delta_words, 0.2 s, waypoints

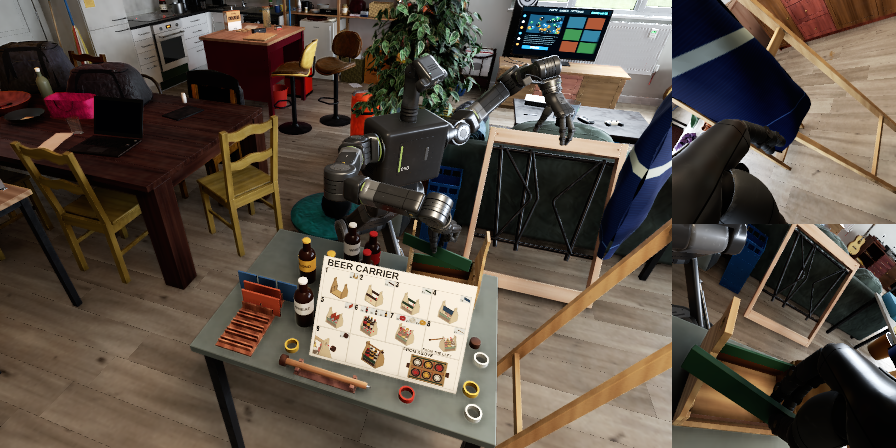R 305 736 905, 1 100 -1, 58 0 82, 1, tips 15 38 124, 24 54 125, 7 54 126, -10 43 56, -22 42 51. L 742 534 1273, 0 100 0, -43 0 90, 96, tips 15 12 123, 24 -105 124, 6 -106 125, -10 -40 66, -21 -39 60. Base. Camera 993, 1 59 81, 100 -1 0

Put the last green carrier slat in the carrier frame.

R right 28 down 32 away 6 ccw 10 tipright 1 close 1t502516494i498492497m499492496r500500500l501500500 L right 0t500500500i499500500m500500500r500500500l500499499
